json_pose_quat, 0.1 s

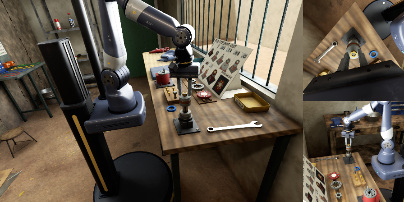R 357 -171 178, 0 0 -100, -90 44 0, 28. Base. Camera 194 -766 491, 3 87 -48, 99 -10 -12
{"arm": {"position": [0.357, -0.171, 0.178], "rotation": [0.001, 0.530, -0.848, -0.001], "gripper": 0.028}, "base": [0.000, 0.000, 0.000]}

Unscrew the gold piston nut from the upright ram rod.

{"arm": {"rotation": [0.001, 0.312, -0.950, -0.001]}}
